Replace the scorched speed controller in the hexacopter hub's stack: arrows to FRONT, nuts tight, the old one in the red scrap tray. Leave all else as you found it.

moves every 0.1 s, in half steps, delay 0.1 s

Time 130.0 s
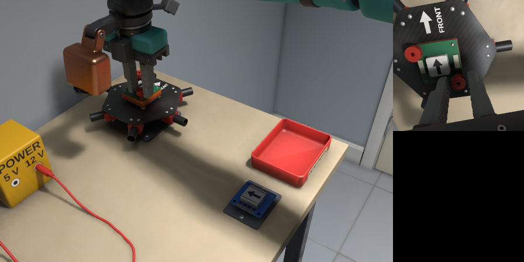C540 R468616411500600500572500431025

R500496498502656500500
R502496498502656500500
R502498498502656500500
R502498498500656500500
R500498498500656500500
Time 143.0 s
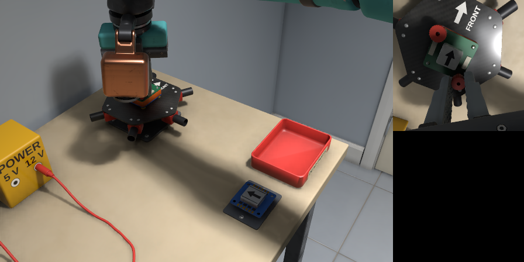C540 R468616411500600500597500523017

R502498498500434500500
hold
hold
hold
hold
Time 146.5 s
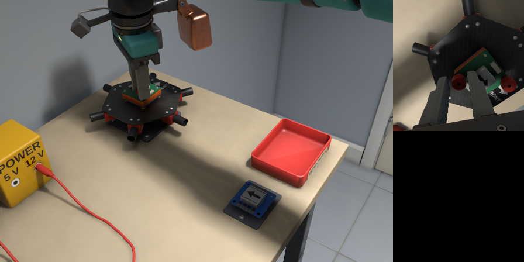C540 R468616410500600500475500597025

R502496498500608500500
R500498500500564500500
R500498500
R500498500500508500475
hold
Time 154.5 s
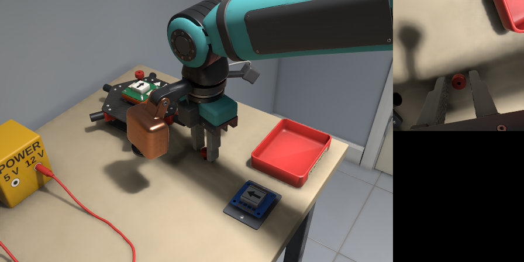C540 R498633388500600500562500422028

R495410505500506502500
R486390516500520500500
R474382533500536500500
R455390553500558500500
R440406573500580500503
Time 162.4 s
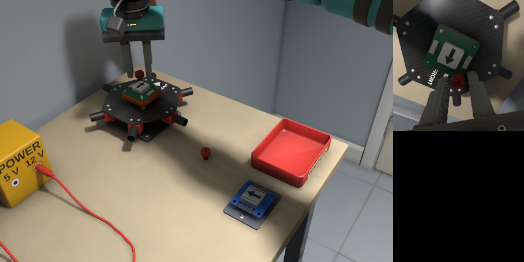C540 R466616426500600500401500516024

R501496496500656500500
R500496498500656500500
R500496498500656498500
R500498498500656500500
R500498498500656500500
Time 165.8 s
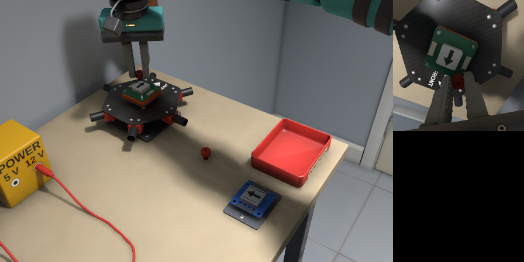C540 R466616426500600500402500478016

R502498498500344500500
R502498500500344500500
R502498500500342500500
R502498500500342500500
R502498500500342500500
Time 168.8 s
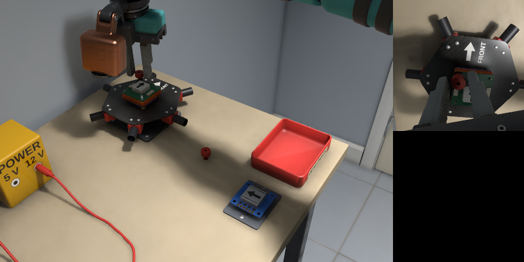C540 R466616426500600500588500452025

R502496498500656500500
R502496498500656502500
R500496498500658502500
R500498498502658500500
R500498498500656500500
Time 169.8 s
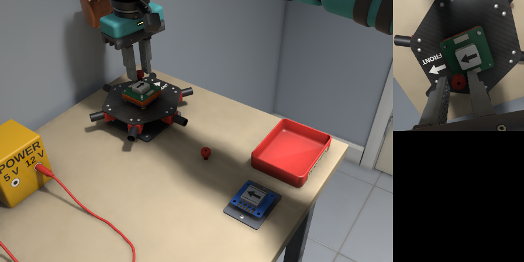C540 R466616426500600500416500446025

R500498498500656500500
R500498498500656500500
R500496498500656500500
R500496498500656500500
R500496498500656500500
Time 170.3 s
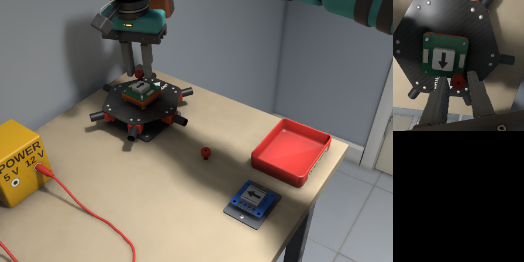C540 R466616426500600500411500545025

R500498498500656498500
R500498498500656498500
R500498498500656498500
R500498498500658500500
R502496498500650500500
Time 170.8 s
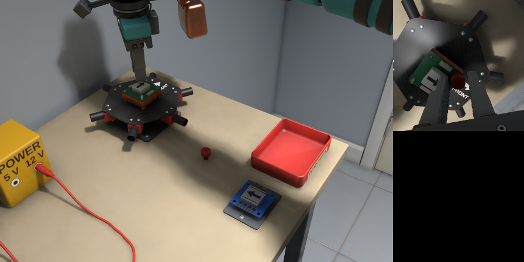C540 R466616426500600500493500600025

R502496498500612500500
hold
hold
R500498498500508500475
hold
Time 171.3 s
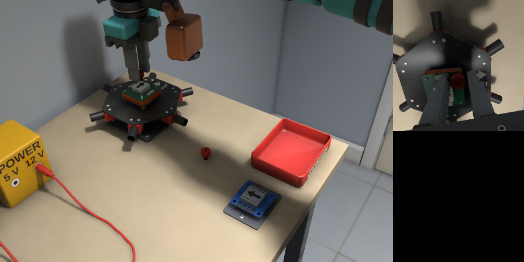C540 R466616426500600500550500587025

hold
hold
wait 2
R500498500500454500500
R500498500500408500500
R500498500500368500500
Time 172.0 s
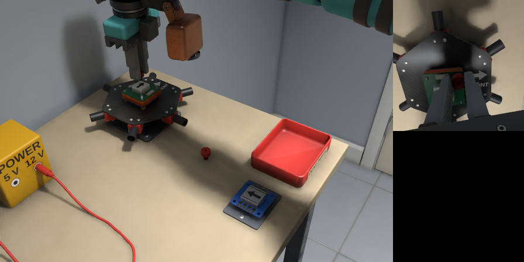C540 R466616426500600500535500594017

R500498500500350502500
R500498498500344502500
R500498498500342502500
R502498498500342500500
R502498498500344500500
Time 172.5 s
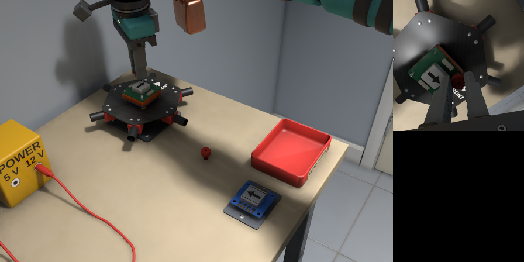C540 R466616426500600500440501580017

R502498498500344500500
R502498498500344500500
R502498498500342500500
R502498498500342502500
R502498498500342502500
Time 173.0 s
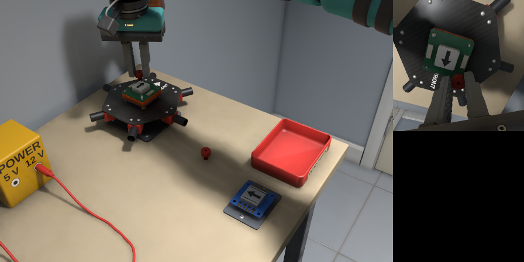C540 R466616426500600500401500489017

R502498498500344500500
R502498498500344500500
R502498498500344500500
R502498498500342500500
R502498498500342500500
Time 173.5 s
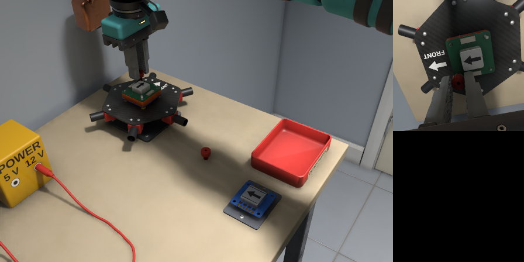C540 R466616426500600500459500409017

R502498498500342500500
R502498498500344500500
R502498498500344500500
R502498500500344500500
R502498500500342500500
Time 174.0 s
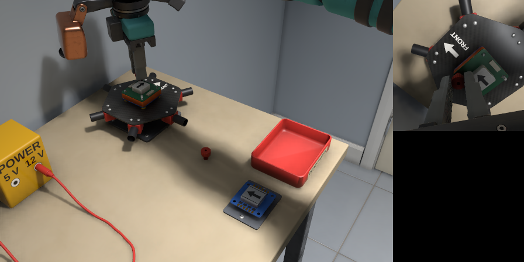C540 R466616426500600500558500418017

R502498500500342500500
R502498500500342500500
R502498500500344500500
R502498500500344500500
R502498500500352500500
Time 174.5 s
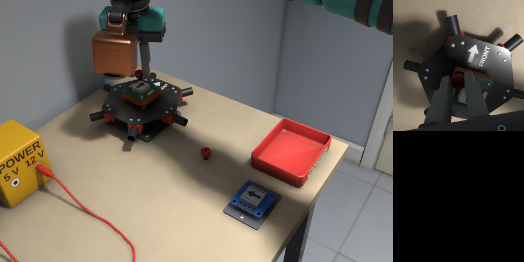C540 R466616426500600500600500509017

R502498500500390500500
R502498500502434500500
hold
hold
hold
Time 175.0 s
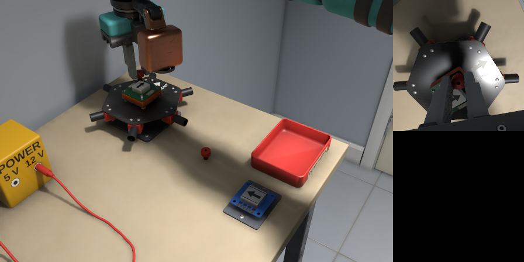C540 R466616426500600500584501555017

hold
R502498500500502500510
R502498500500512500508
R500498498500552498500
R500498498500596498500
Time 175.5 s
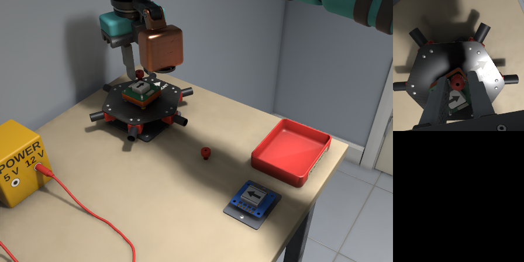C540 R466616426500600499587501550025

R500498498502630498500
R500498498502648500500
R500496498502654500500
R500496498500656502500
R502496498500656502500
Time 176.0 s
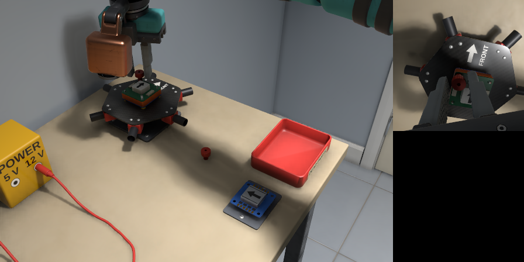C540 R466616426500600500592500461025

R502498498500656502500
R502498498500656500500
R500496498500656500500
R500498498500656500500
R500496498502656500500
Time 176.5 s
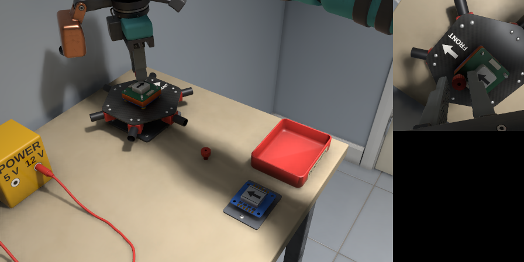C540 R466616426500600500513500401025

R502498498502656500500
R502496498502656500500
R500498498500656500500
R500496498500656500500
R501498496500656500500
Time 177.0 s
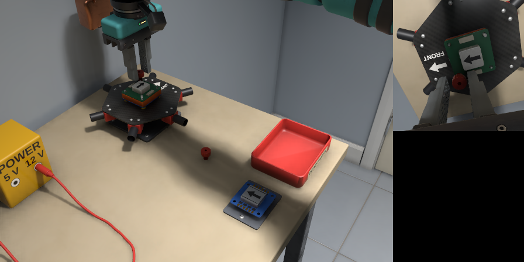C540 R466616426500600500422500438025

R501496496500656500500
R501496496500656500500
R500496498500656498500
R502498498500656498500
R502498498500656498500
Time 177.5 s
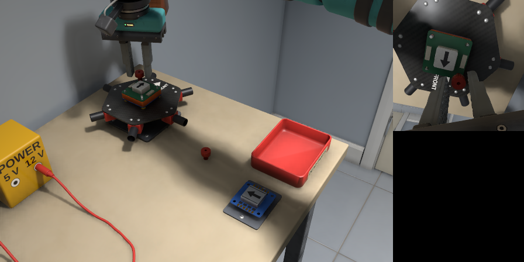C540 R466616426500600500406500535025

R500498498500658500500
R500496498500658500500
R500498498500656500500
R500498498500656500500
R500498498500656500500
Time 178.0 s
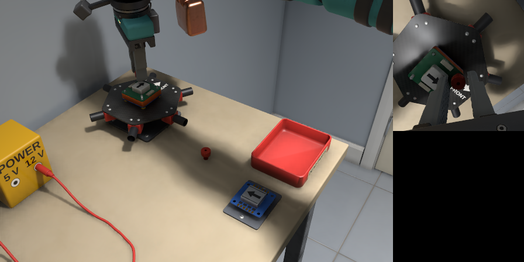C540 R466616426500600500483500598025

R500496498500648500500
R502496498500610500500
R502496498500566500500
hold
R500498498498510500475
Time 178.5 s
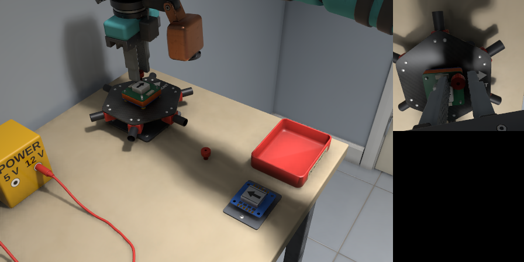C540 R466616426500600500549500587025

hold
R500498500500500500500
hold
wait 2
R500498500500454500500
R500498500500406500500
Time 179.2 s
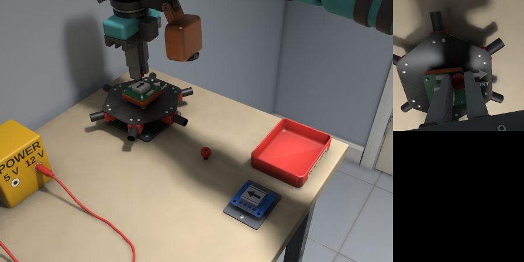C540 R466616426500600500550500587016

R500498500500366500500
R500498500502350500500
R500498500502344500500
R500498498500342502500
R500498498500342502500
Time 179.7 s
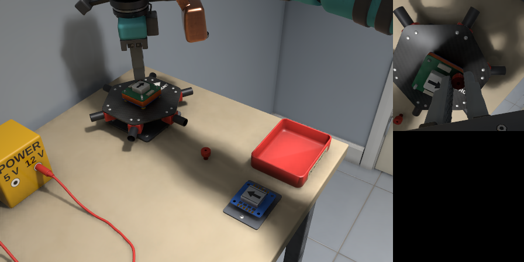C540 R466616426501600500467501594016

R500498498500344502500
R500498498502344500500
R502498498502344500500
R502498498502342502500
R502498498500342502500
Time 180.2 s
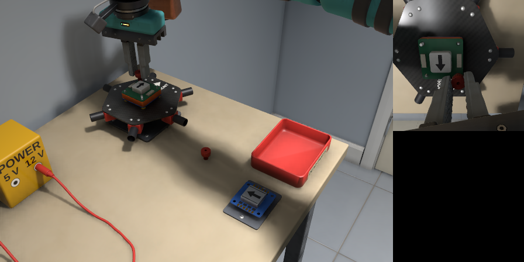C540 R466616426501600500402501520016

R502498498500342500500
R502498498500344500500
R502498498500344500500
R502498498500344500500
R502498498500342500500
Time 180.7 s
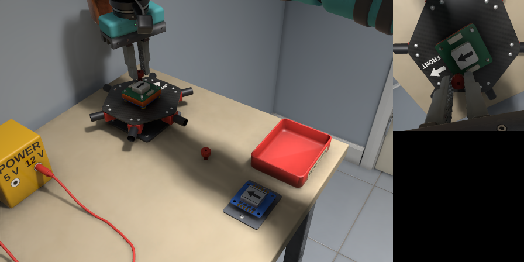C540 R466616426500600500433500426016

R502498498500342500500
R502498498500342500500
R502498498500344500500
R502498498500344500500
R502498498500344500500
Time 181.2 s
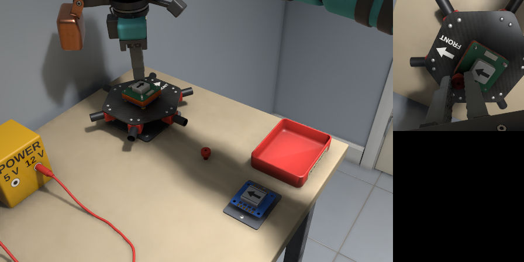C540 R466616426500600500530501405016

R502498500500344498500
R502498500500342498500
R502498500500342498500
R502498500500342500500
R502498498500344500500
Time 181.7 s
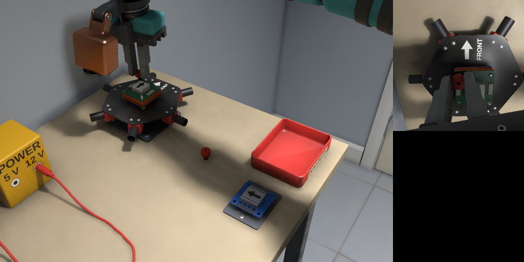C540 R466616426500600500598500478016

R502498498500352500500
R502498498500390500500
R502498500500434500500
hold
hold
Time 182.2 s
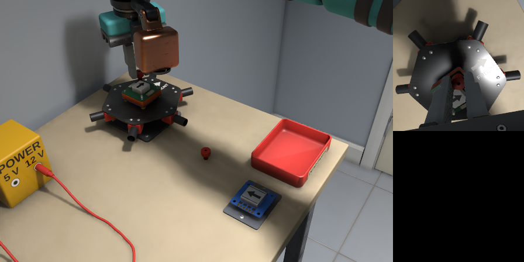C540 R466616426500600500585501553016

hold
hold
R502498498500502500510
R502498498500512500509
R500498498500550500500
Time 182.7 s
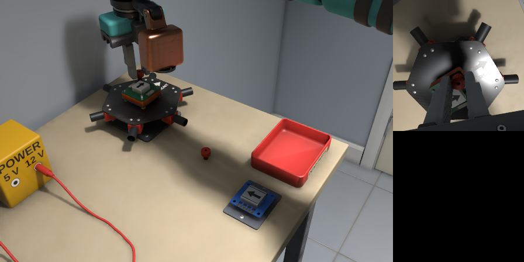C540 R466616426500600500584500554026

R500498498500592500500
R500498498500628500500
R500498498500644500500
R500496498500650500500
R500496498500652500500
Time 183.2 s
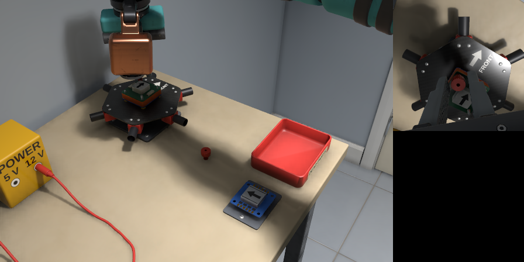C540 R466616426500600500600500492025

R500496498500652500500
R502498498500652500500
R502498498500652500500
R502498498500652500500
R500496498502652500500
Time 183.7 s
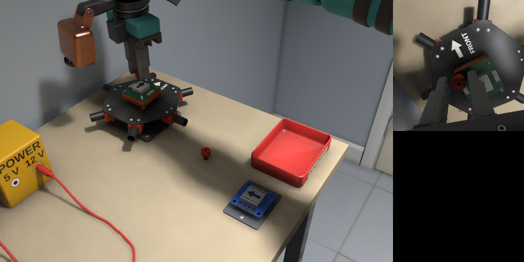C540 R466616426500600500547500412025

R500496498502652500500
R500496498502654500500
R500498498500654500500
R502498498500654500500
R500498498500652500500
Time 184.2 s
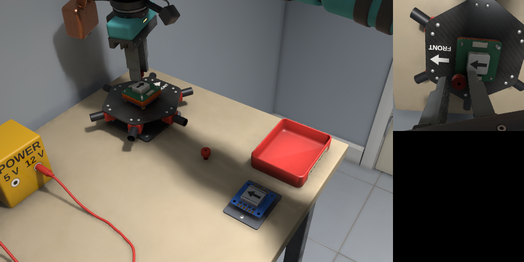C540 R466616426500600500450500414025

R502496498500652500500
R500496498500652500500
R500496498500652500500
R500498498500652498500
R500498498500652498500
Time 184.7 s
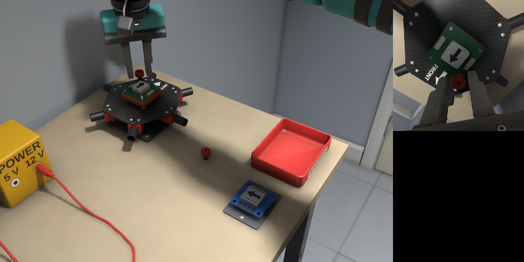C540 R466616426500600500400500496025

R500498498500652498500
R500496498500652500500
R502496498500652500500
R502496498500652500500
R502498498500652498500
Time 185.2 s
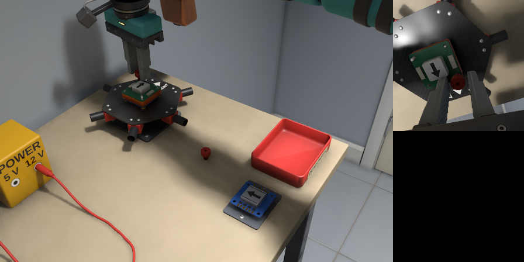C540 R466616426500600500443500582025

R500498498500652498500
R500498498500646500500
R500498498500608500500
R500496498500564500500
hold
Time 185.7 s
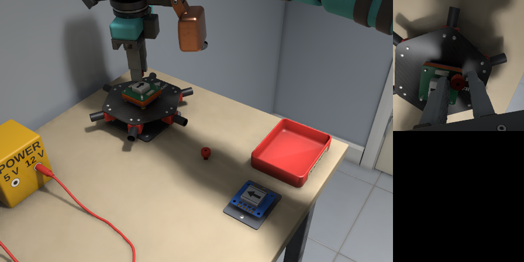C540 R466616426500600500531500595025

R500498498500508500475
hold
hold
hold
hold
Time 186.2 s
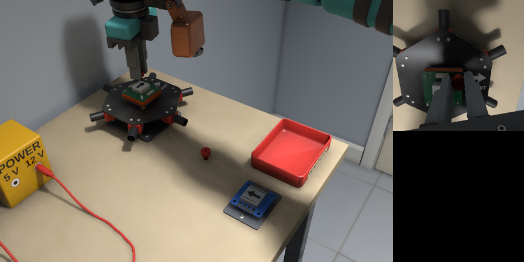C540 R466616426500600500537500593016

hold
R502498498500456500500
R502498498500410500500
R502498498500370500500
R502498498500354500500
R502498498500350500500
